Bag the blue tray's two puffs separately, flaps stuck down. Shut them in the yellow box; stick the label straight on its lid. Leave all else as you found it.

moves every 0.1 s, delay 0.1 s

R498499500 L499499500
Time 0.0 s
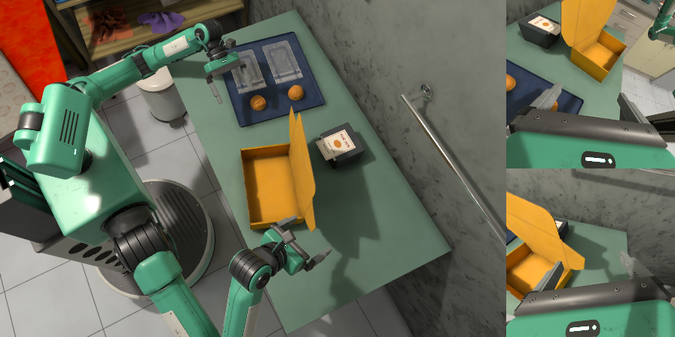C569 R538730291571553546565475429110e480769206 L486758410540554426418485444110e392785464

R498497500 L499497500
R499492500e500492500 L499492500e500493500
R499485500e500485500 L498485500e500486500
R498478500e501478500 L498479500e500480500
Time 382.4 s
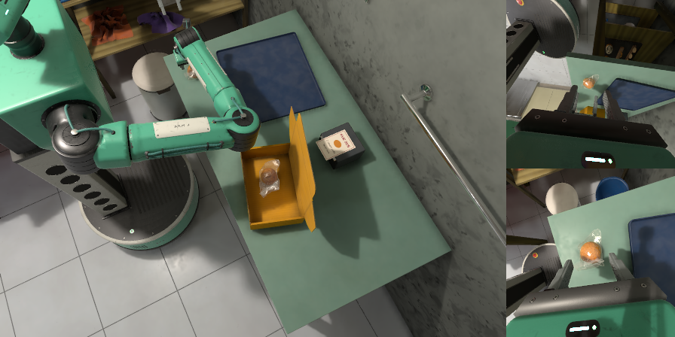C569 R443780460489594532594500533070e491719360 L424761503521581445593500536051e320709546

hold
R499499499500496499500
R499500500499491499500
R499501501499486499500
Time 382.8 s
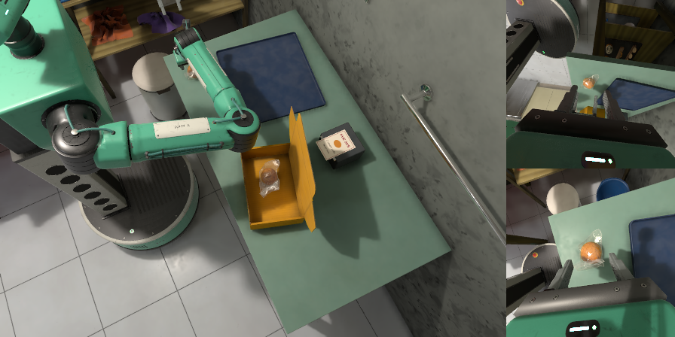C569 R442780460488594532593499537070e491719360 L424761503521581445593500536051e320709546

R498502502498484499500e499494509
R497501502498482499500
R498501502499482499500
R499501501499482499500
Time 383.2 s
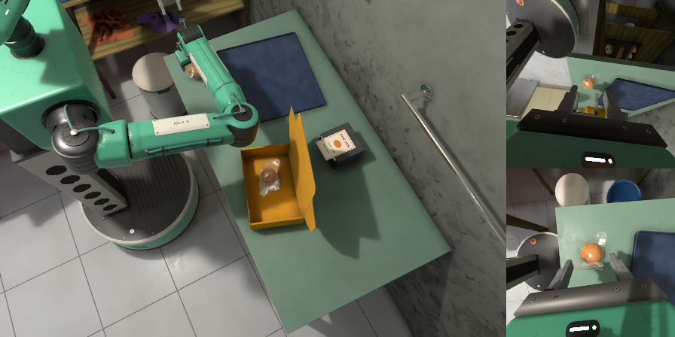C569 R442781461483595527583499555070e490717363 L424761503521581445593500536051e320709546

R499502500499483499500
R498502501499484499500
R498502501499486499497
R499503501499487499500
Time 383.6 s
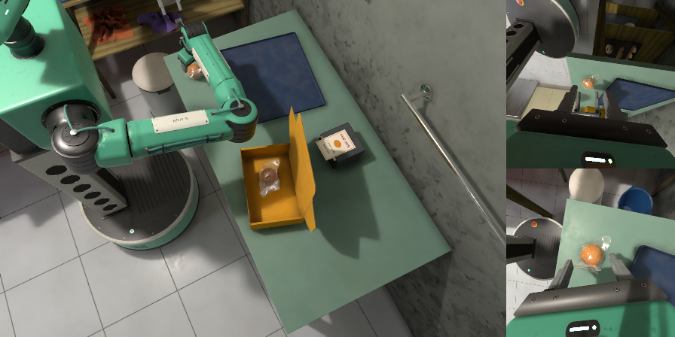C569 R441782462478595520567499574070e489717366 L424761503521581445593500536051e320709546

R499504500499488499500
R499507500499491499500
R499510500499494500500
R499512500
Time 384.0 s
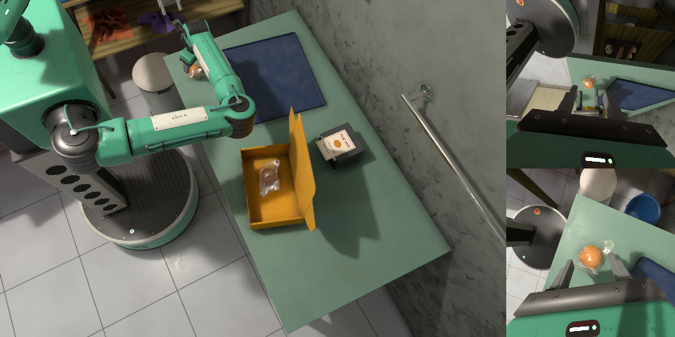C569 R441784463477596515553500585067e488717369 L424761503521581445593500536051e320709546

R499512500
R499511500
R499511500
R499511500
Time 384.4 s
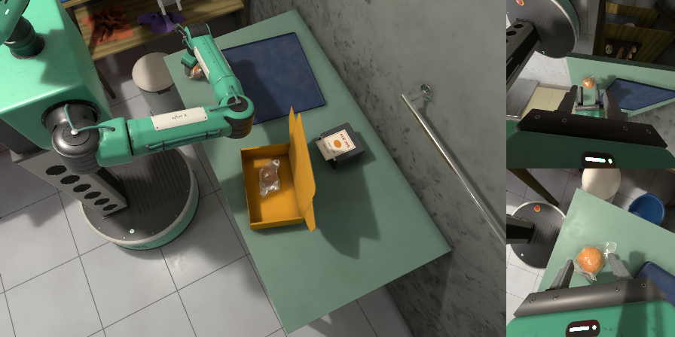C569 R441790463476596514551500586067e487721370 L424761503521581445593500536051e320709546

R499509500
R499503500
hold
hold
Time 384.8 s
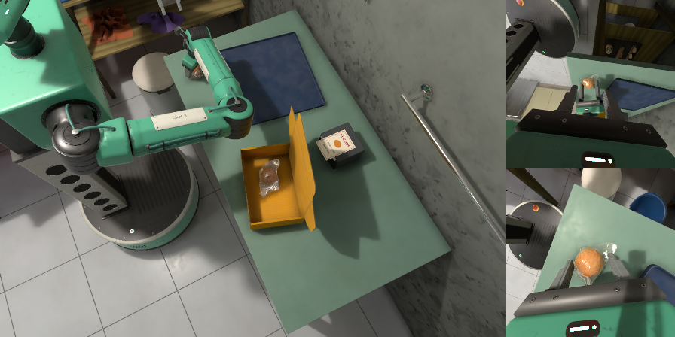C569 R441793464476596514551500586067e486722371 L424761503521581445593500536051e320709546

hold
R500499499500500499497
R500499499500500499509
R500499499500500500497
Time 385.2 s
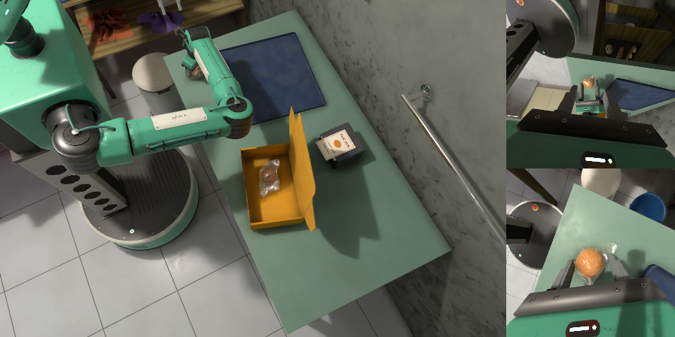C569 R441793464477596514551500586064e486722371 L424761503521581445593500536051e320709546

hold
R500499498501500500497
hold
R499499499500500500497
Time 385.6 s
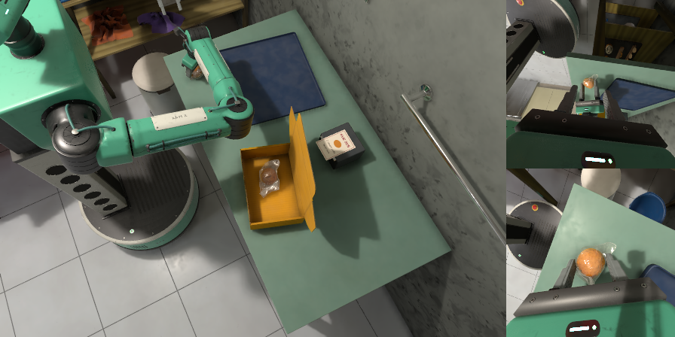C569 R441793464477596514551500586058e486722371 L424761503521581445593500536051e320709546

hold
R499500499500500500497
hold
R500499499500500500497
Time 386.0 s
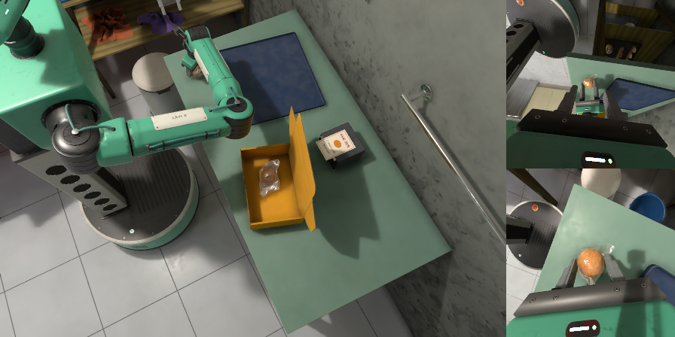C569 R441793464476596514551500586053e486722371 L424761503521581445593500536051e320709546

R500499499
R500499499500500500497
hold
R499499499501500500497
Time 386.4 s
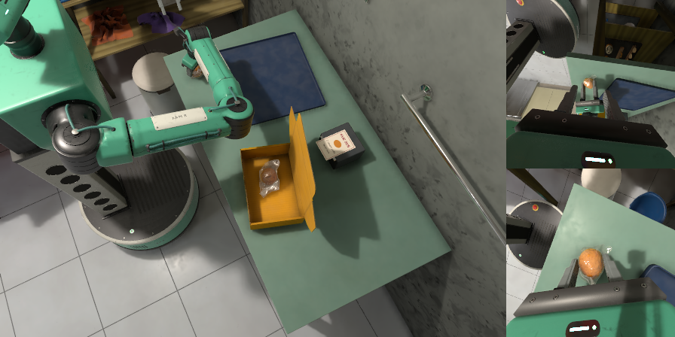C569 R441793464476596514551500586047e486722371 L424761503521581445593500536051e320709546

hold
R499500499500500500497
hold
hold
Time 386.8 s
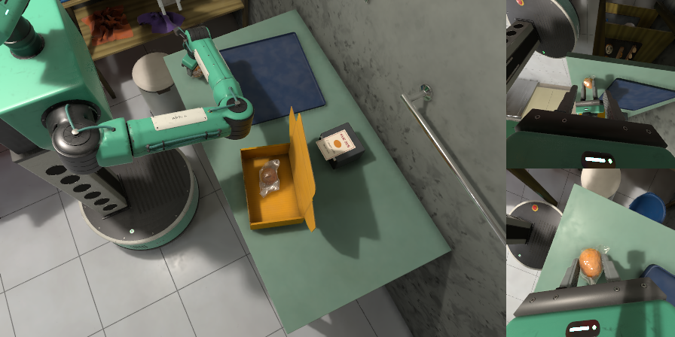C569 R441793464476596514551500586042e486722371 L424761503521581445593500536051e320709546

R500499499
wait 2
R500488499500500500503
R499477499
R499472499
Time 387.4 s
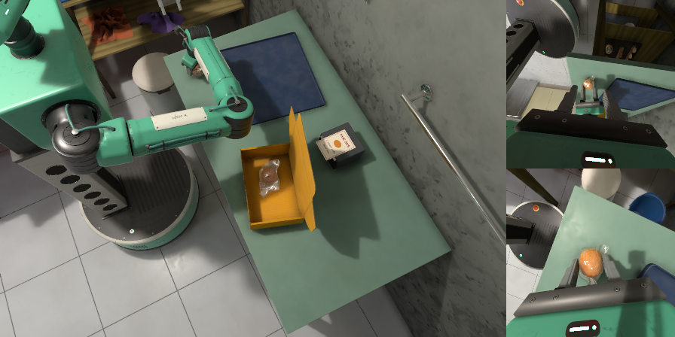C569 R441790464476596514551500586045e487722371 L424761503521581445593500536051e320709546

R500474498500500500497
R500483499
hold
R499499499
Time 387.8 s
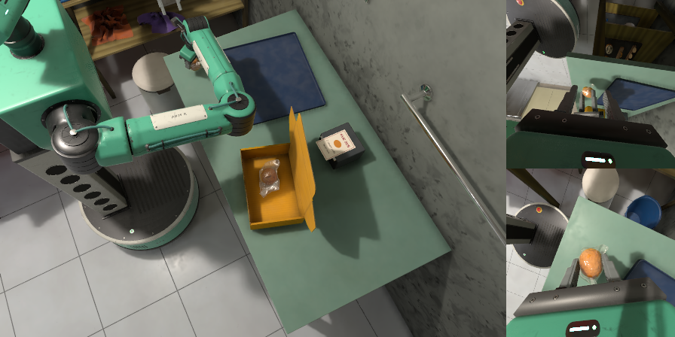C569 R441782464476596514551500586043e488716370 L424761503521581445593500536051e320709546

hold
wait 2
R500486499
R500471498
R504462492501502499500
